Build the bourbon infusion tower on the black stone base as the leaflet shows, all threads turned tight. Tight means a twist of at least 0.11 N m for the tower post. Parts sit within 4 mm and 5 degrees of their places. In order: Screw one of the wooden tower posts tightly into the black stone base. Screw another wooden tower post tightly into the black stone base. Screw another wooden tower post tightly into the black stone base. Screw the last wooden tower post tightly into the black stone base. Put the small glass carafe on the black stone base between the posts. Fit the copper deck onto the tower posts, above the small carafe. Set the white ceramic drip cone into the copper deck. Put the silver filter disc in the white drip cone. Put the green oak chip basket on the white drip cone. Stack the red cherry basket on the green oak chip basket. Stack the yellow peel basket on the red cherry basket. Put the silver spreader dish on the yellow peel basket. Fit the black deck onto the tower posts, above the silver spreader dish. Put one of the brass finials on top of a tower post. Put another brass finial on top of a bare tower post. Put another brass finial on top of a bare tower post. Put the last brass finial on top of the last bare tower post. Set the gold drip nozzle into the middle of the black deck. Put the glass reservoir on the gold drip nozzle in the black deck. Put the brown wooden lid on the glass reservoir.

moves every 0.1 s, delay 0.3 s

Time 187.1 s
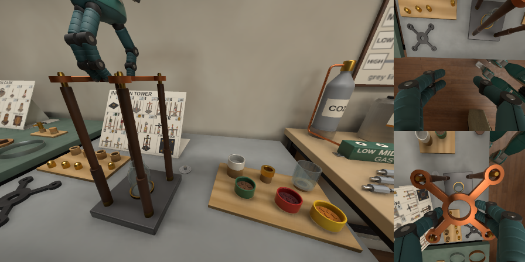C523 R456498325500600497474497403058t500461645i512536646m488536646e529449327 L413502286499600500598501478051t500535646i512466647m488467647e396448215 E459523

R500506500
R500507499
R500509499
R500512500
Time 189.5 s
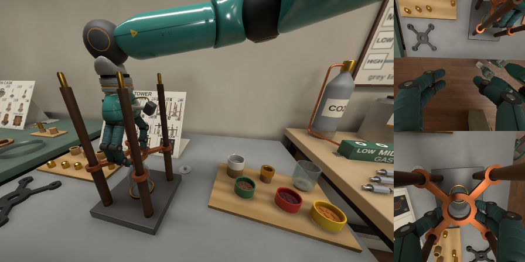C523 R456545325501600498475498403058t500461645i512536646m488536646e528472329 L413502286499600500598501478051t500535646i512466647m488467647e396448215 E459523

Rt500500501i500499500m500500501
Rt500499500i500502500m500502500
Rt500498500i500503500m500503500
R500500500t500498500i500504500m500504500
Rt500494500i500508500m500508500
Rt500493500
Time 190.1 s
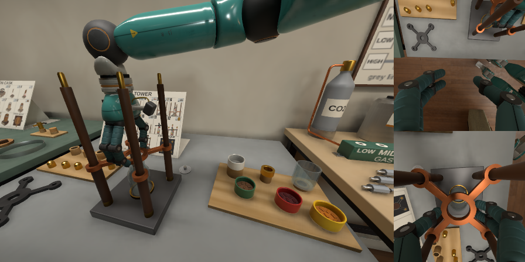C523 R456545325501600498475498403061t500458646i512537646m488536646e528472329 L413502286499600500598501478051t500535646i512466647m488467647e396448215 E459523

Rt500497500m500505500
Ri500503500m500503500
hold
Ri500501500
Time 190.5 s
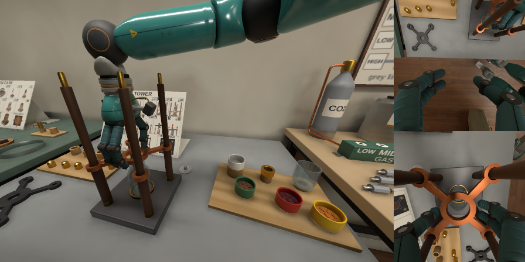C523 R456545324501600498475498403073t500453645i512543646m488543646e528472329 L413502286499600500598501478051t500535646i512466647m488467647e396448215 E459523

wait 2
R501488501t500502500i500498500m500498500
R502476502t500511500i500492500m500492500
R503461506t500502500i500498500m500498500
R505452511t500511499i500491500m500491500
R506445515t500498500i500501500m500501500
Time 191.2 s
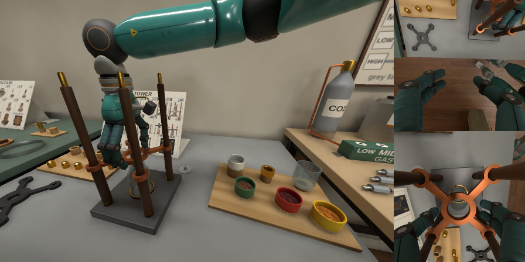C523 R456543325501600498475498403076t500453645i512546646m488546646e528471329 L413502286499600500598501478051t500535646i512466647m488467647e396448215 E459523

R508443517t500498500i500501500
R511442518m500503500
R516445516
R526449512501501500500e523472500
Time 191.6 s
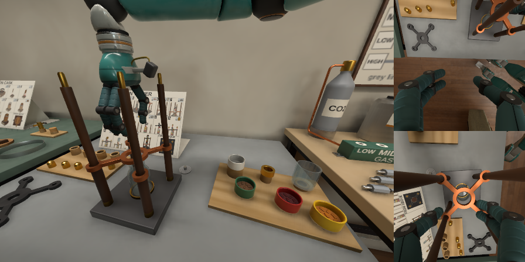C523 R458523329500600498475498403060t500461645i512539647m488539646e531462330 L413502286499600500598501478051t500535646i512466647m488467647e396448215 E459523

R538456508
R549472503501503499500
R555488500500505500500
R556508502500509500500
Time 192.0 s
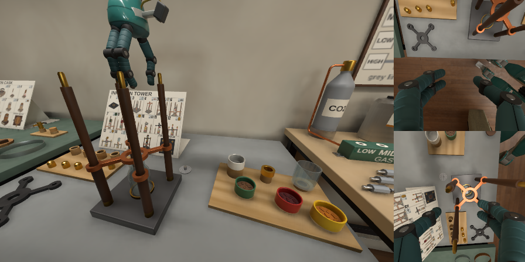C523 R465499335500600499475498403067t500457645i512541646m488541646e538450330 L413502286499600500598501478051t500535646i512466647m488467647e396448215 E459523

R554524505500512499500
R550534508500514499500
R546539510500515500500
R543543511500516500500
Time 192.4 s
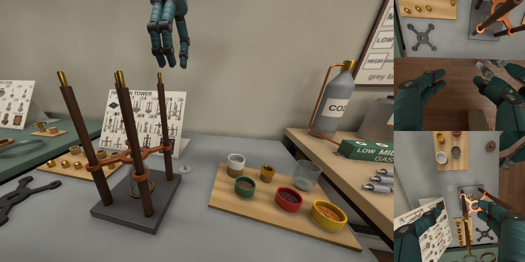C523 R487493336499600500467499405067t500457645i512541646m488541646e560446330 L413502286499600500598501478051t500535646i512466647m488467647e396448215 E459523

R541545511500516500500
R538548511500515500500
R534550510500514500500
R530553509500513500500e517507493
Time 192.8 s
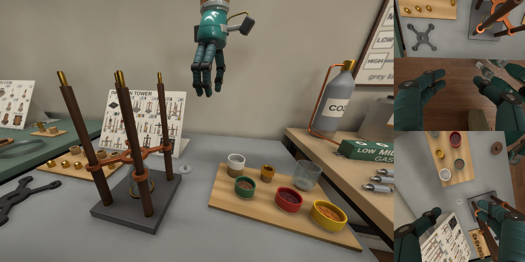C523 R508509340500600500447500415067t500457645i512541646m488541646e581450326 L413502286499600500598501478051t500535646i512466647m488467647e396448215 E459523

R526554508500511500500
R519554506500508500500
R513553503500504500500
R507542502
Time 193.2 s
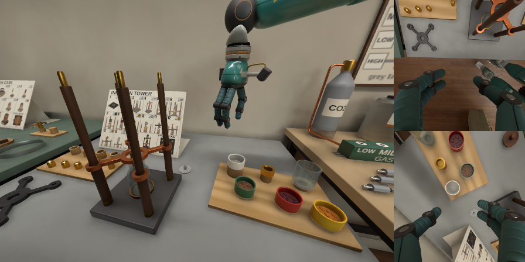C523 R523531344500600500430500428067t500457645i512541646m488541646e591454323 L413502286499600500598501478051t500535646i512466647m488467647e396448215 E459523

R503529501
R501514500
R501505500
hold
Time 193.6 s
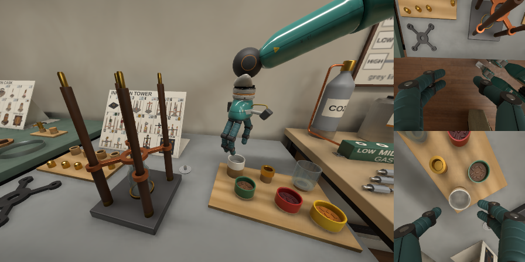C523 R530553346500600499425500434067t500457645i512541646m488541646e591461324 L413502286499600500598501478051t500535646i512466647m488467647e396448215 E459523

hold
hold
hold
R499499500
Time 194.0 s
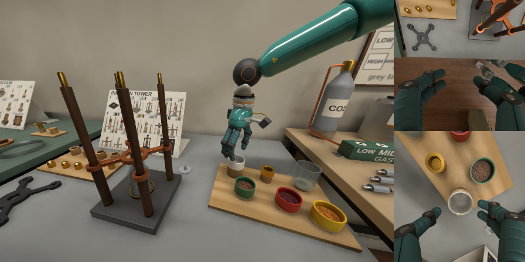C523 R530557346500600500425500434067t500457645i512541646m488541646e591463324 L413502286499600500598501478051t500535646i512466647m488467647e396448215 E459523

hold
R499500499
hold
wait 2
R501509499
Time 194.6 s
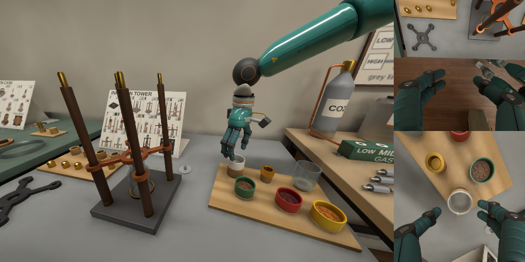C523 R530556346500600500425500434067t500457645i512541646m488541646e591463324 L413502286499600500598501478051t500535646i512466647m488467647e396448215 E459523

R501517498
R501521498
R500519499
R500512500
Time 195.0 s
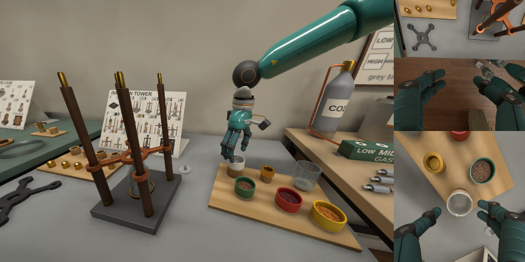C523 R530559345500600500425500434067t500457645i512541646m488541646e591463324 L413502286499600500598501478051t500535646i512466647m488467647e396448215 E459523

hold
R500500500
hold
Rt500504500i500496500m500496500
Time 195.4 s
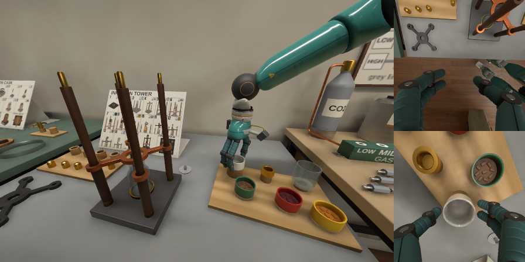C523 R530565345500600500425500434067t500457645i512541646m488541646e589467325 L413502286499600500598501478051t500535646i512466647m488467647e396448215 E459523

R500499500t500505500i500495500m500495500
R501499500t500505500i500495500m500495500
Rt500505500i500495500m500495500
Rt500505500i500495500m500495500
Rt500505500i500495500m500495500
Rt500505500i500495500m500495500
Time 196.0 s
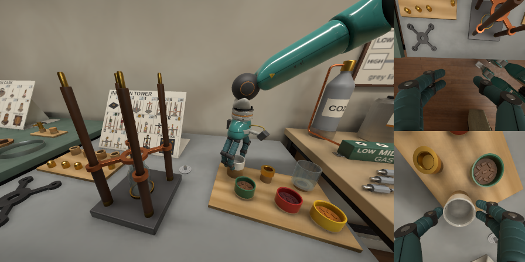C523 R530565345500600500425500434059t500461645i512538647m488537646e589467325 L413502286499600500598501478051t500535646i512466647m488467647e396448215 E459523

Rt500501500i500499500m500499500
Rt500504499i500497499m500497499
Rt500509498i500494499m500494499
Rt500512497i500491498m500492498
Rm500492499
Rt500511498i500491499m500491499
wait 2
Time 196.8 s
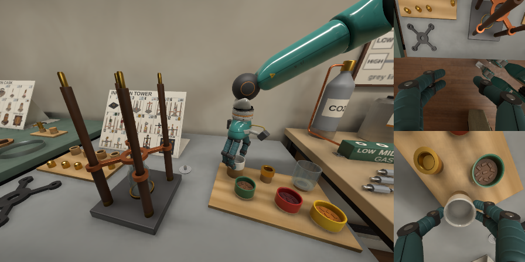C523 R530565345500600500425500434049t500467645i512533646m488533646e589467325 L413502286499600500598501478051t500535646i512466647m488467647e396448215 E459523

R500489500
R500477500
R497462501e506479495
R493451501
R485446503500499500500
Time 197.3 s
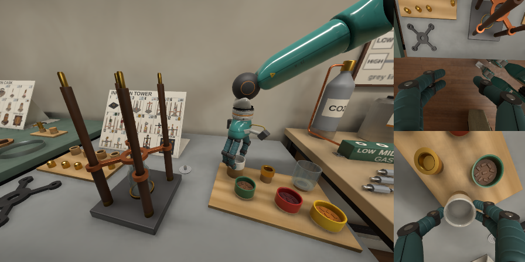C523 R530564345500600500425500434049t500467645i512532647m488532647e590466325 L413502286499600500598501478051t500535646i512466647m488467647e396448215 E459523

R477446504500498500500
R471447506500496500500
R468448507500495500500
R466450507500494499500
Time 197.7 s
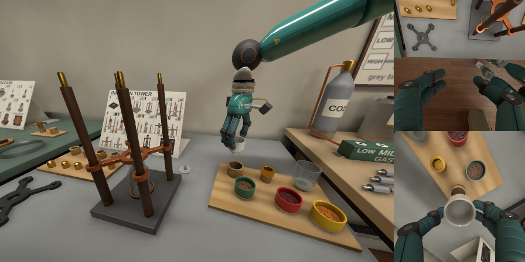C523 R527544346500600500425500434049t500467645i512532647m488532647e591458323 L413502286499600500598501478051t500535646i512466647m488467647e396448215 E459523

R464451506500493499500
R462452506499493500500
R462453506500493500500e462487508
R461454505500492500500
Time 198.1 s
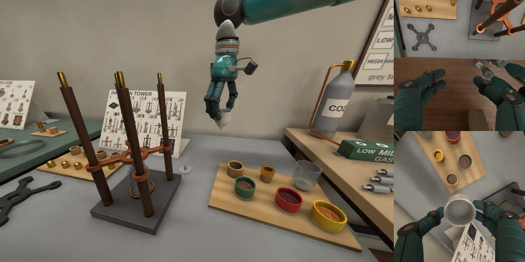C523 R514522349500600500430500428048t500467645i512532647m488532647e583454326 L413502286499600500598501478051t500535646i512466647m488467647e396448215 E459523

R460454504500492500500
R458455501500492500500
R457458498500492500500
R455463492500491500500
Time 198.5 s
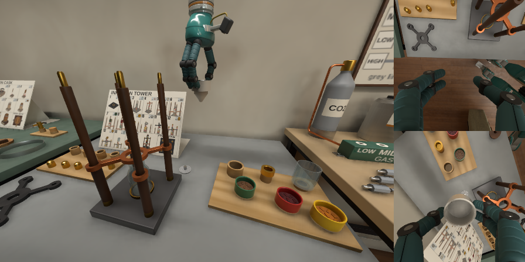C523 R497501351500600500439500421048t500467645i512532647m488532647e567449330 L413502286499600500598501478051t500535646i512466647m488467647e396448215 E459523

R454469484501491500500
R454482474501492500500
R457497466501492500500
R468517462500492500500
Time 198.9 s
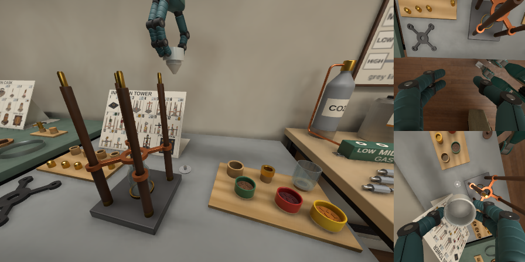C523 R478483351500600499450499414048t500467645i512532647m488532647e546443329 L413502286499600500598501478051t500535646i512466647m488467647e396448215 E459523

R479531462500493500500
R488545469500493501500
R493554477500493501500
R496559486500494500500
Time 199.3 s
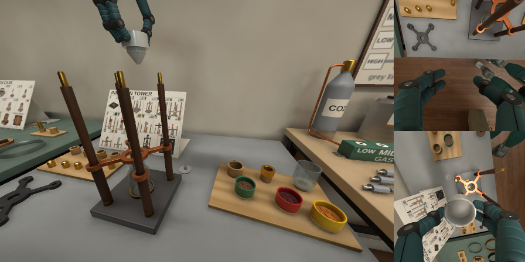C523 R461481338500600500461500408048t500467645i512532647m488532647e531442326 L413502286499600500598501478051t500535646i512466647m488467647e396448215 E459523

R497559491500494500500
R499557495499495501500e501524505
R500553497499497501500
R500541500
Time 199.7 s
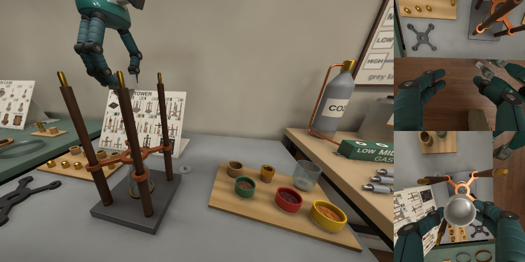C523 R457503327500600501470501405048t500467645i512532647m488532647e530452328 L413502286499600500598501478051t500535646i512466647m488467647e396448215 E459523

R500528500500499500500
R500514500
hold
hold
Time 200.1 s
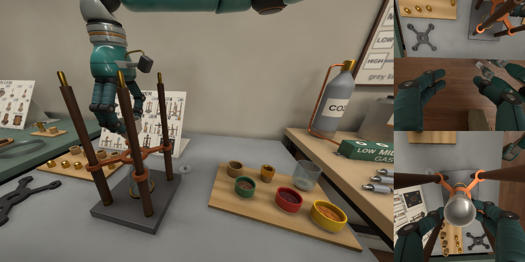C523 R456526325500600500475500403048t500467645i512532647m488532647e530461330 L413502286499600500598501478051t500535646i512466647m488467647e396448215 E459523

hold
R500501500
R500503499
R500505498
R500505499
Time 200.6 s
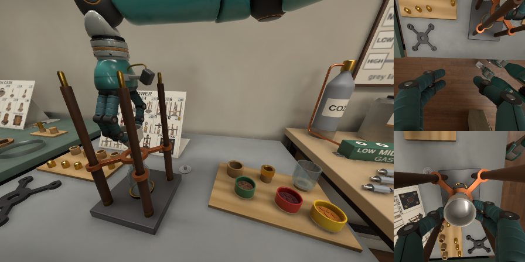C523 R456529325500600500475500403048t500467645i512532647m488532647e530463330 L413502286499600500598501478051t500535646i512466647m488467647e396448215 E459523

R500504500
R500504500
R500505500
R500506500
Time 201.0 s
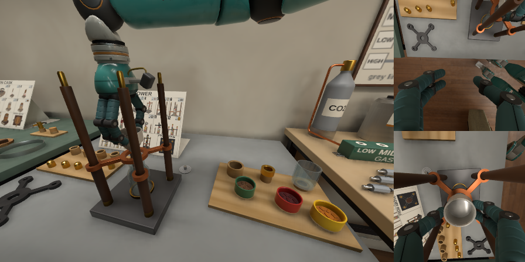C523 R456531325500600500475500403048t500467645i512532647m488532647e529464330 L413502286499600500598501478051t500535646i512466647m488467647e396448215 E459523

R500506500
R500506500
R500505500
R500505500
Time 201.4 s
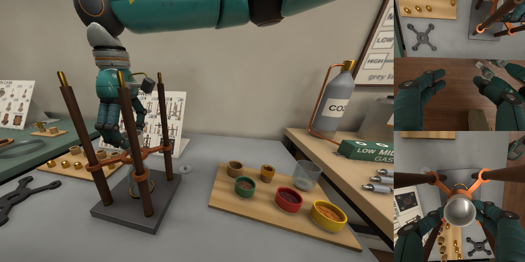C523 R456533325500600500475500403048t500467645i512532647m488532647e529465330 L413502286499600500598501478051t500535646i512466647m488467647e396448215 E459523

R500505500
R500506500
R500505500
R500505500
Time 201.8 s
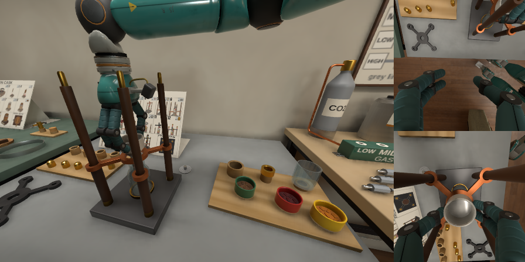C523 R456536325500600500475500403048t500467645i512532647m488532647e529467330 L413502286499600500598501478051t500535646i512466647m488467647e396448215 E459523

R499505500
R499506499
R500506499
hold
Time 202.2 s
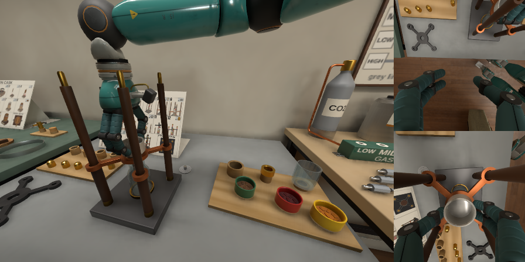C523 R456538325500600500475500403048t500467645i512532647m488532647e529468330 L413502286499600500598501478051t500535646i512466647m488467647e396448215 E459523

R500500500
hold
R500500500
hold
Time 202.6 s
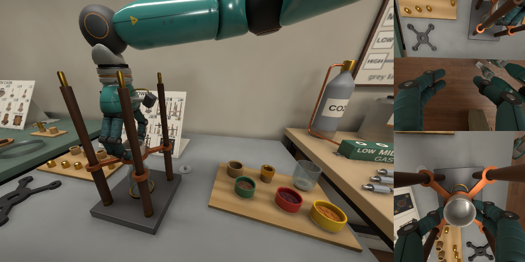C523 R456540325500600500475500403048t500467645i512532647m488532647e529469330 L413502286499600500598501478051t500535646i512466647m488467647e396448215 E459523

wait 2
Rt500508499i500493499m500493499
R500499500t500503500i500498500m500498500
Rt500499500i500501500m500501500
Rt500498500i500502500m500502500
R500498500t500497500i500503500m500503500
R500496500t500496500i500504500m500504500
R500493500t500493500i500508500m500508500
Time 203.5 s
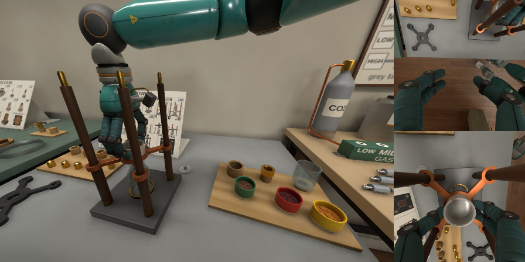C523 R456540325500600500475500403050t500465646i512533647m488533647e529469330 L413502286499600500598501478051t500535646i512466647m488467647e396448215 E459523

R500490500
R500489500
R500490500
hold
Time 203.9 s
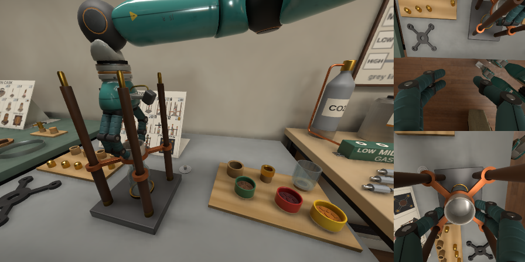C523 R456538325500600500475500403060t500461646i512537647m488537647e529468330 L413502286499600500598501478051t500535646i512466647m488467647e396448215 E459523

hold
R501500500
hold
R500498501t500504500i500496500m500496500
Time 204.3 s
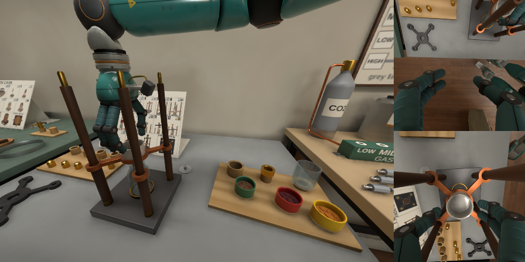C523 R456534325500600500475500403068t500457646i512542647m488542647e529466330 L413502286499600500598501478051t500535646i512466647m488467647e396448215 E459523

R500489501t500512500i500488500m500488500
R500477501t500512500i500488500m500488500
R502462502500498500500t500512500i500488500m500488500
R504450505499496500500t500512500i500487500m500488500
R506443509499493500500t500503499i500498499m500498499
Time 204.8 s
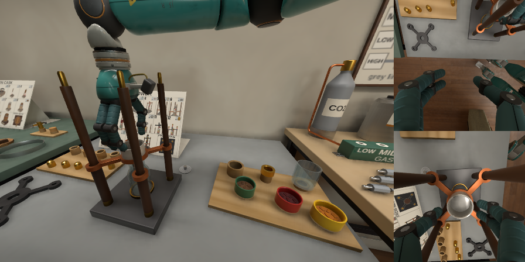C523 R456532325500600500475500403059t500462646i512538647m488538647e529465330 L413502286499600500598501478051t500535646i512466647m488467647e396448215 E459523

R509441513500491500500t500506499i500495499m500495499
R513443518500490499500t500501500i500499500m500498500
R518447523500489499500t500505499i500495499m500496499
R527458529500488500500t500507498i500494499m500494499
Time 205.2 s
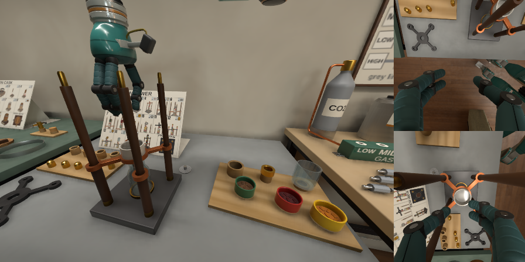C523 R457516327499600499479499402033t500475646i512525647m488525647e532456329 L413502286499600500598501478051t500535646i512466647m488467647e396448215 E459523

R537471533500487500500t500501500i500499500m500500501
R544490535500487499500t500503500i500498500m500498500
R544508534500487499500t500498502i500500501m500500501
R532526527500487499500t500502500i500498500m500497500
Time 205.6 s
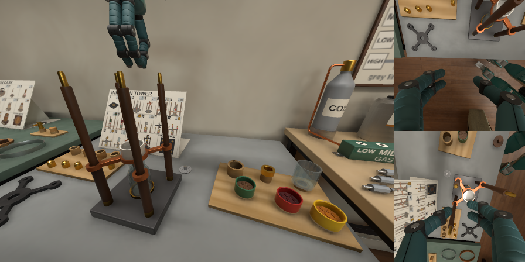C523 R466490337499600500498500400025t500480644i512521646m488521646e538446329 L413502286499600500598501478051t500535646i512466647m488467647e396448215 E459523

R519539519500487500500t500498501i500500501m500499501
R508552511500487500500
R502559505500486500500i500501500m500501500
R499562502500486500500e502523504
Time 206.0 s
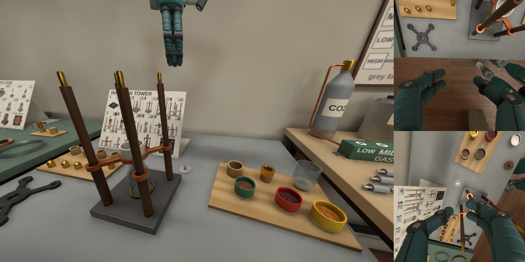C523 R483492351499600500517500402023t500480645i512520646m488520646e553448331 L413502286499600500598501478051t500535646i512466647m488467647e396448215 E459523

R499562501500487500500
R499562500500487500500
R499562500500487501500
R500563501500488501500
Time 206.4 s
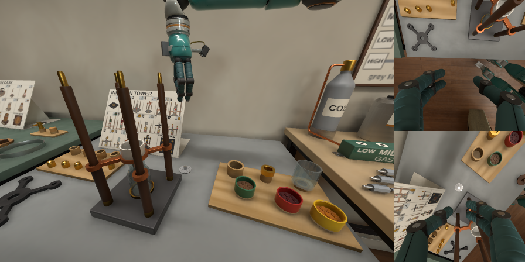C523 R485516354500600499537500407024t500479646i512520647m488520647e556459333 L413502286499600500598501478051t500535646i512466647m488467647e396448215 E459523

R500562500500489500500
R499560500500491500500
R499555499500493501500
R500543499501495501500
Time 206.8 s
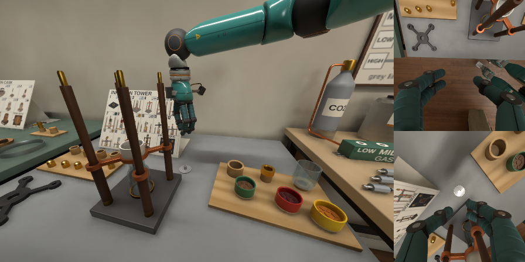C523 R485543354499600499554500416024t500479646i512520646m488520647e555471334 L413501286499600500598501478051t500535646i512466647m488467647e396447215 E459523

R500530500501497500500
R500515500
hold
hold
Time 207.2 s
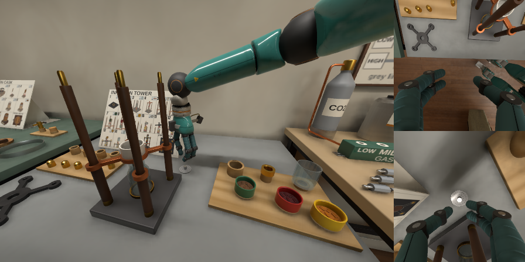C523 R485567354499600499563500423024t500479646i512520646m488520647e551483333 L413501286499600500598501478051t500535646i512466647m488467647e396448215 E459523

R499507499
R497514498
R497517498
R499514500
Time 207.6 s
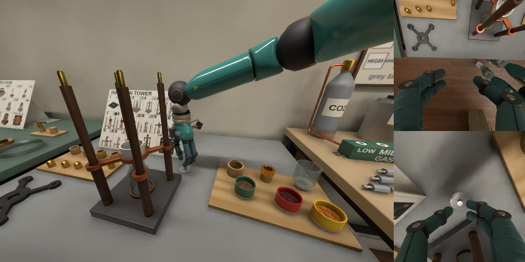C523 R485570354500600500564500423024t500479646i512520646m488520647e550485332 L413501286499600500598501478051t500535646i512466647m488467647e396447215 E459523

R500509500
hold
hold
hold
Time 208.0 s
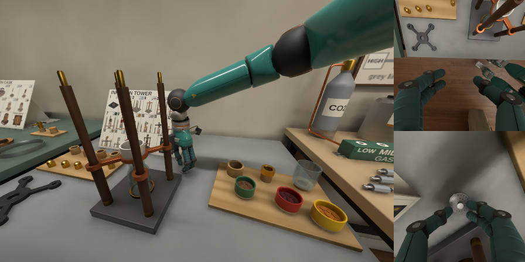C523 R484576353500600500564500423024t500479646i512520646m488520647e548489331 L413501286499600500598501478051t500535646i512466647m488467647e396448215 E459523

Rt500509500i500490500m500512500
hold
Rt500507500i500490500m500512500
Ri500492499m500510500
Ri500493499
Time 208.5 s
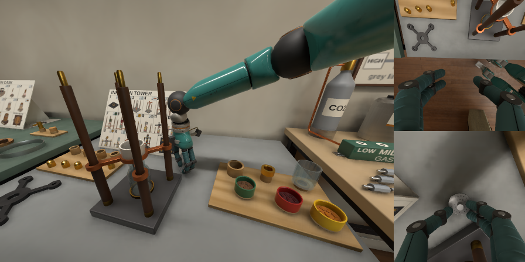C523 R484577353500600500564500423023t500481646i512519647m488523647e548489331 L413501286499600500598501478051t500535646i512466647m488467647e396448215 E459523

Rt500502499i500490497m500504500
Rt500503498i500487495
Rt500504498i500486494
Rt500506497i500486493
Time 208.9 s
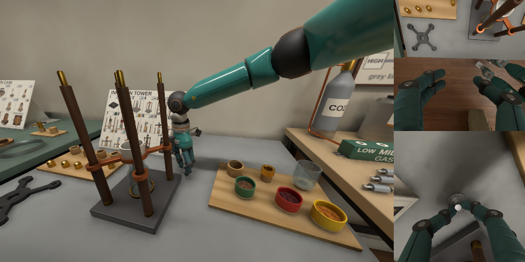C523 R484577353500600500564500423019t500486646i512510647m488536647e548489331 L413501286499600500598501478051t500535646i512466647m488467647e396448215 E459523

Rt500509497i500488494
Rt500511496i500490494
hold
R500498500
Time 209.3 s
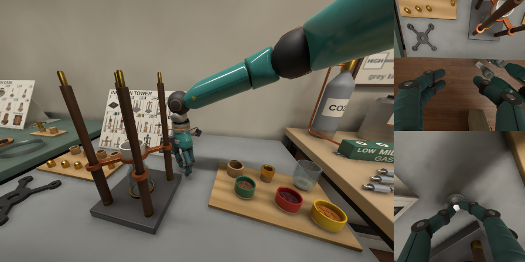C523 R484577353500600500564500423020t500485646i512506646m488537647e548489331 L413501286499600500598501478051t500535646i512466647m488467647e396448215 E459523

R500490500
R500478501
R499463501
R498451501
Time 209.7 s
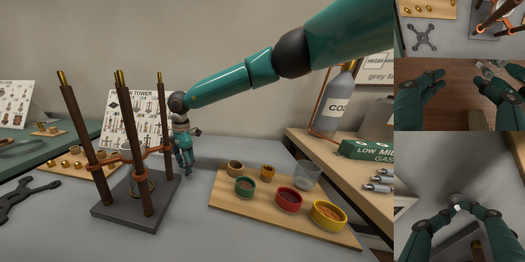C523 R484577353500600500564500423019t500487646i512508646m488537647e548489331 L413501286499600500598501478051t500535646i512466647m488467647e396448215 E459523

R497444501e504468503
R495442503e501468502
R492441504500499499500
R491443504500497499500
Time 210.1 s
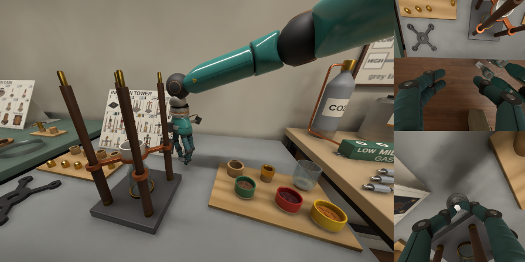C523 R484562354499600500564500423019t500487645i512508646m488538647e551481333 L413501286499600500598501478051t500535646i512466647m488467647e396447215 E459523

R488441506500495500500
R486441506499493500500
R484442505499491499500
R482443504500490499500
